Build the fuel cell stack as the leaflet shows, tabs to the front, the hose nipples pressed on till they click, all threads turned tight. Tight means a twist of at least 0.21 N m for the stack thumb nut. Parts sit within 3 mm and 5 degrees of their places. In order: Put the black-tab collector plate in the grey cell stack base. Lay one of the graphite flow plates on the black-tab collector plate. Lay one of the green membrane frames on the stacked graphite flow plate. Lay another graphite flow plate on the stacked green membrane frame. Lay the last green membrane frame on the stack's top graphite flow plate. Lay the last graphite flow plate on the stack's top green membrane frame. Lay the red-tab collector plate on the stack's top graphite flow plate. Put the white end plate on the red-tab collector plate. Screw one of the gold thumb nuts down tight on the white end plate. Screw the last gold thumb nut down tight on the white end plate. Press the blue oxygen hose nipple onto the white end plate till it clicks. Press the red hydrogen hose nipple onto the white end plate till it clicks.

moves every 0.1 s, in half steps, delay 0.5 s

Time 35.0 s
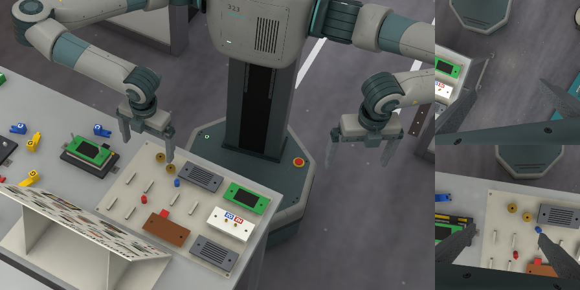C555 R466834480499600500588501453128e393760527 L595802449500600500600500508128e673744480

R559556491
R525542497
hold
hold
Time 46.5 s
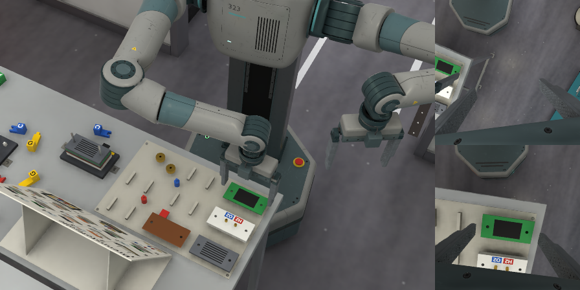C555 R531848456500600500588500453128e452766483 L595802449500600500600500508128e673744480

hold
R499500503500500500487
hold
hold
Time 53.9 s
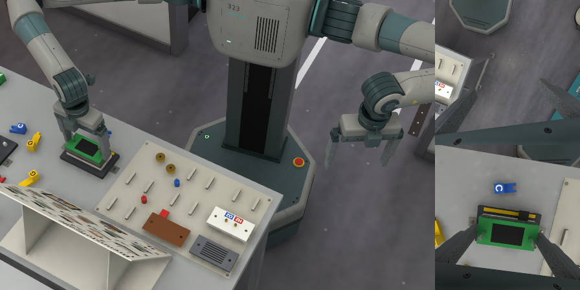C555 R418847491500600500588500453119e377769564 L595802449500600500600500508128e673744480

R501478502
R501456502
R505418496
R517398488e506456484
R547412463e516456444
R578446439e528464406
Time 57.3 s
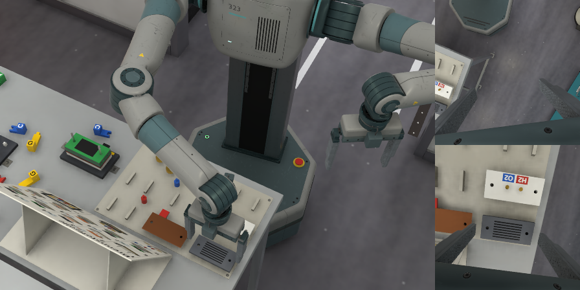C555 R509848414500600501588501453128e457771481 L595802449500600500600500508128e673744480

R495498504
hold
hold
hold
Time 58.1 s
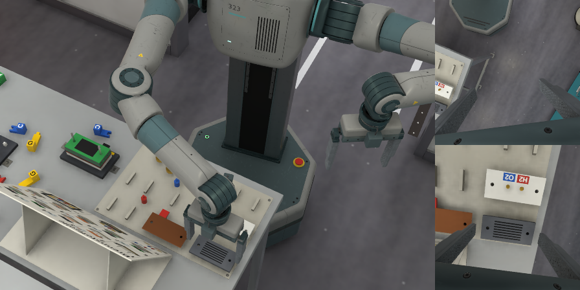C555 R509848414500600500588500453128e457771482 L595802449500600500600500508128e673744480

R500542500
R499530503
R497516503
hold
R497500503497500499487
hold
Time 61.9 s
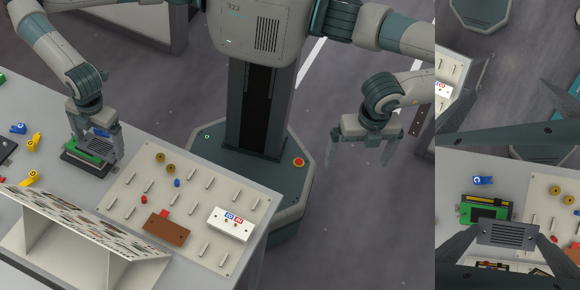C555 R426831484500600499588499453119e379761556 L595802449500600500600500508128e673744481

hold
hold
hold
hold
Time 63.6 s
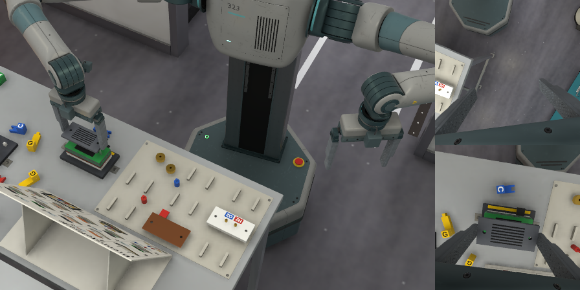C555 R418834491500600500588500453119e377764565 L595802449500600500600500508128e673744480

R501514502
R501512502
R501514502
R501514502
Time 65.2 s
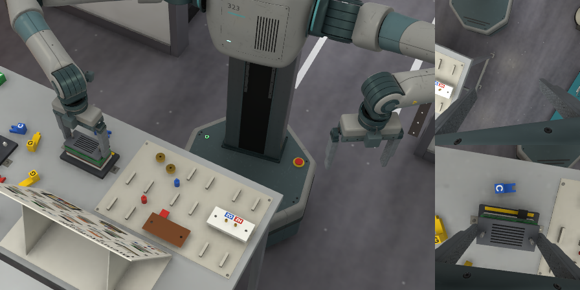C555 R418844490500600500588500453119e377768565 L595802449500600500600500508128e673744480

hold
hold
hold
R501480502
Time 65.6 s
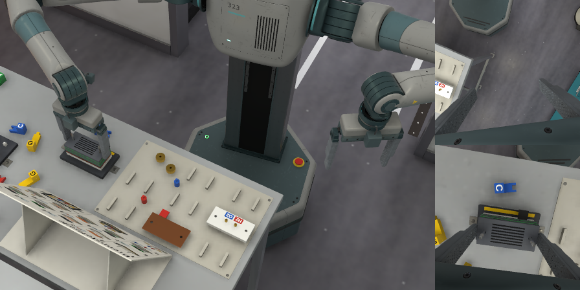C555 R418845490500600500588500453128e377768565 L595802449500600500600500508128e673744480

R503458501
R510424493
R522406481
R549422454e520460434
R573454428e533466397
R592484408e547476367
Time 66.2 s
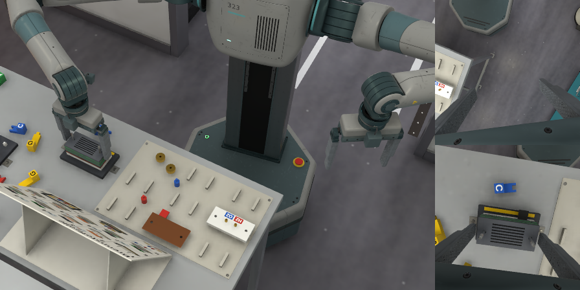C555 R418844490500600500588500453128e377767565 L595802449500600500600500508128e673744480

R601498399e553484364
R605506398e564492359
R606510399e569498366
R605514397e577500369
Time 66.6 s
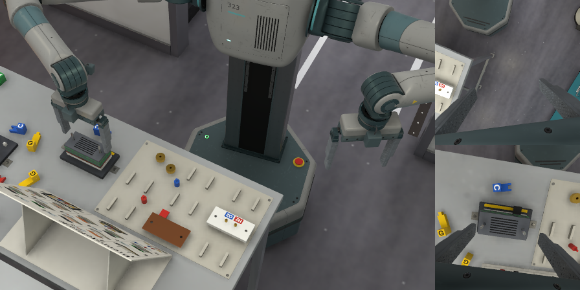C555 R421833488500600499588500453128e378763561 L595802449500600500600500508128e673744480

R603518398
R603522398
R603524398
R603524398
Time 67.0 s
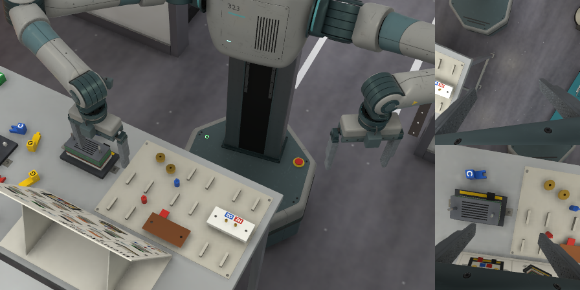C555 R435831472500600501588500453128e385759541 L595802449500600500600500508128e673744480

R602526401
R599532403
R589542411e601526417
R565552435497498499500
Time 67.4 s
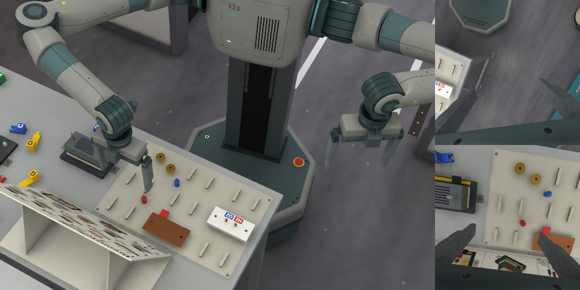C555 R452834456500600501588501453128e398760521 L595802449500600500600500508128e673744481

R538554463
R515542484
hold
hold
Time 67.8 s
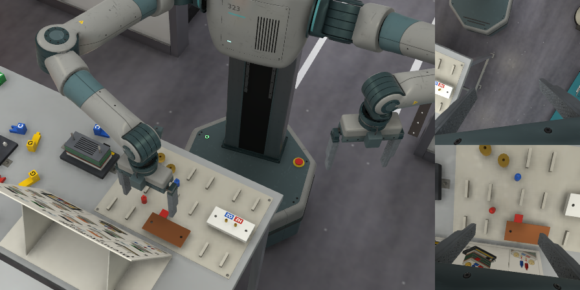C555 R468838440500600501588500453128e413763504 L595802449500600500600500508128e673744481

hold
hold
R497514503
R495530504500502500500
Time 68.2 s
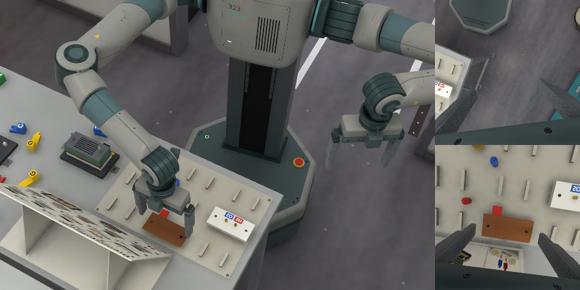C555 R477847431500600501589500454128e423767496 L595802449500600500600500508128e673744481

R496544506
R497546503
R499534503
hold
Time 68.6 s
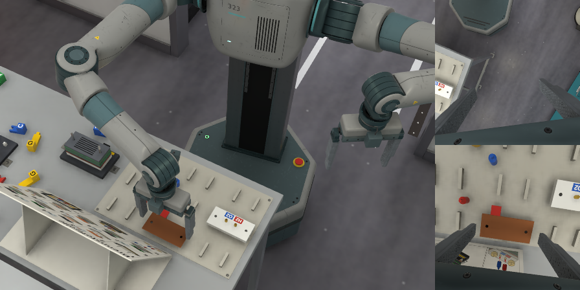C555 R477848431500600500589500454128e423768496 L595802449500600500600500508128e673744481

hold
R499500503500500500487
hold
R499498503
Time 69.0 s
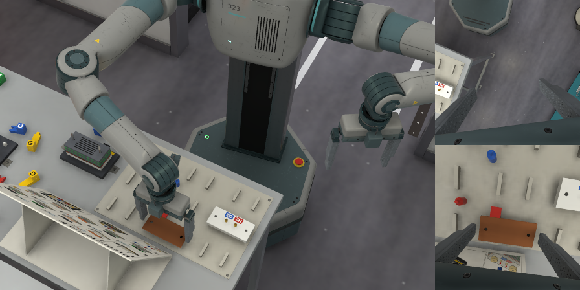C555 R477853431500600500588500453128e423771496 L595802449500600500600500508128e673744481

hold
R499498503500500500495
hold
hold
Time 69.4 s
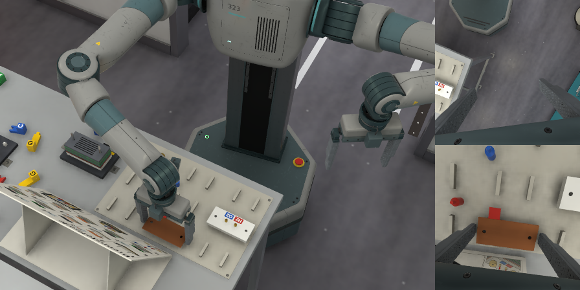C555 R477856431500600500588500453119e423773496 L595802449500600500600500508128e673744481

hold
hold
R497498503
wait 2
R497476503
R494452507
R479422522
R461406544
R434414572
R412432591
R398450604e397470597
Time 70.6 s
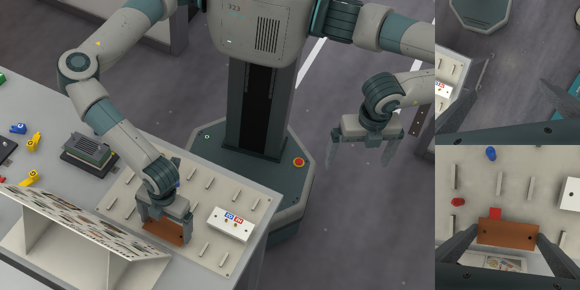C555 R476855431500600500588500453119e423773496 L595802449500600500600500508128e673744481

R394460610e398476605
R393460612e404478612
R393464612e409482618
R391466613
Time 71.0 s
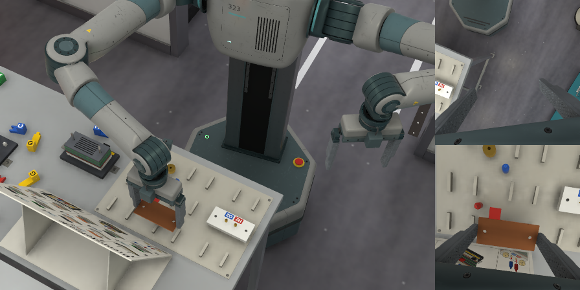C555 R470842438500600500588500453119e417765501 L595802449500600500600500508128e673744481

R389474614
R389482614
R389490614
R390494616e440512644
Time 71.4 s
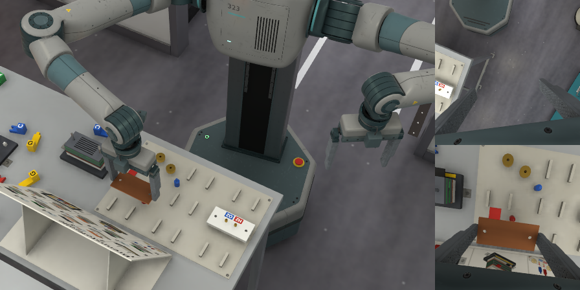C555 R454836454500600499588500453119e400761517 L595802449500600500600500508128e673744481

R395498611e451514639
R416508591e465514612
R439518565
R468518536
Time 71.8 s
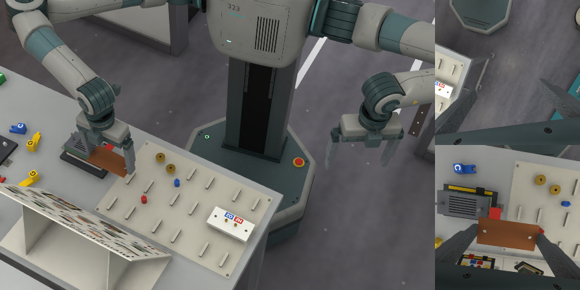C555 R436832471500600500588500453119e387760537 L595802449500600500600500508128e673744481

R486512517
R496504506
hold
hold
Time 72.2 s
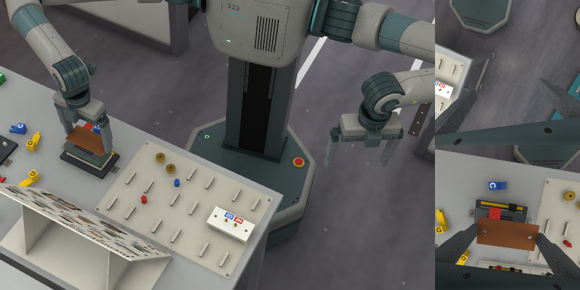C555 R420832488500600500588499453119e378762560 L594802449500600500600500508128e673744481

hold
hold
R503496501
hold
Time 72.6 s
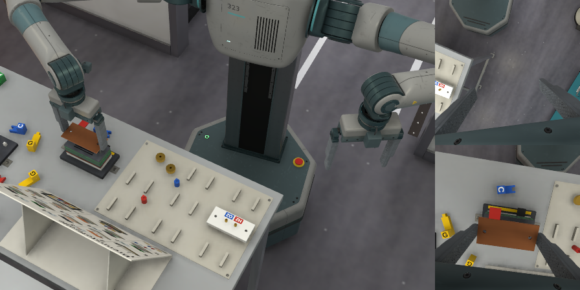C555 R417835491500600500588500453119e377764565 L595802449500600500600500508128e673744480

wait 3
R501500502
R501504502
R501508502
R501510502
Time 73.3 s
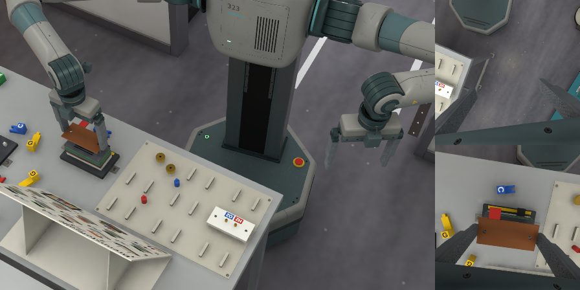C555 R418835491500600500588500453119e377764565 L595802449500600500600500508128e673744480

R503512501
R503512501
R501512502
R501512502
R501512502
R501512502
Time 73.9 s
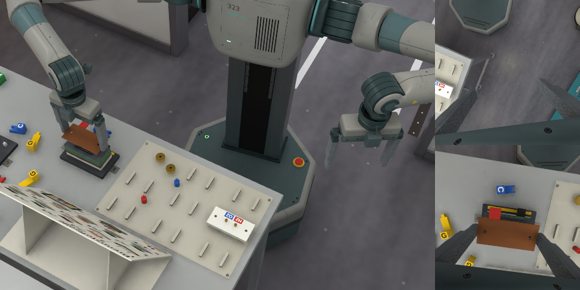C555 R418836491500600500588500453119e377764565 L595802449500600500600500508128e673744481

R501510502
R501510502
R501510502
R501512502
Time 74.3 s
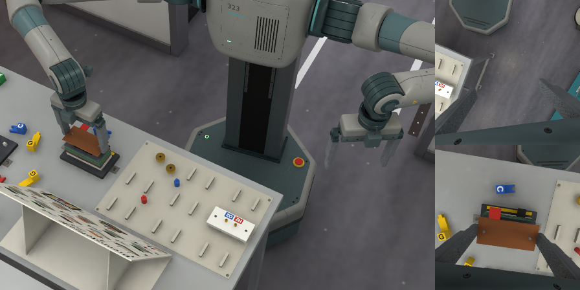C555 R418838491500600500588500453119e377765565 L595802449500600500600500508128e673744481

R501512502
R501512502
R501508502
hold
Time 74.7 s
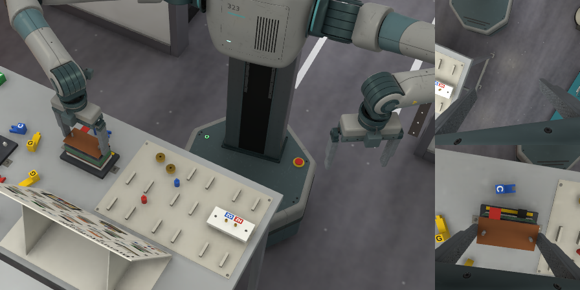C555 R418841491500600500588500453119e377766565 L595802449500600500600500508128e673744480

R501500502498500501510
hold
hold
hold
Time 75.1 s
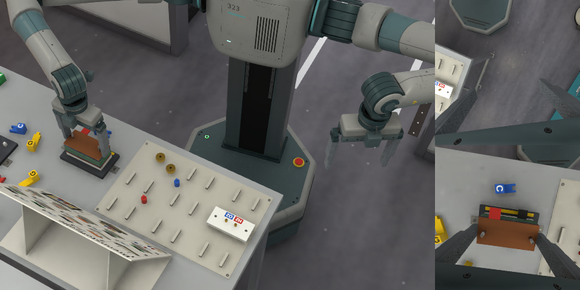C555 R418843491500600500588500453119e377767564 L595802449500600500600500508128e673744481

hold
hold
R501478502
R504454500
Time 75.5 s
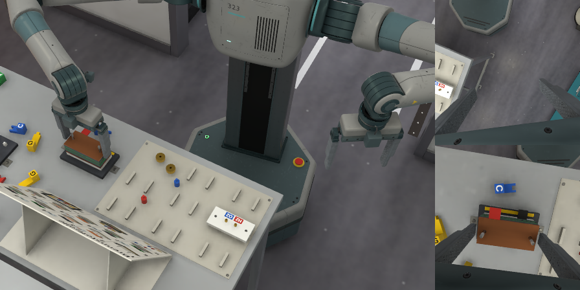C555 R418844491500600500588500453128e377768565 L595802449500600500600500508128e673744480

R520428491
R543418478e512458459
R578436460
R609464444
R628488433
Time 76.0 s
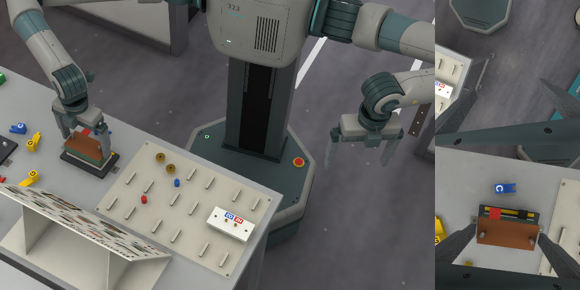C555 R418843490500600500588500453128e377767565 L595802449500600500600500508128e673744480

R635502430e559484359
R637506429e565484363
R637508429
R637510429
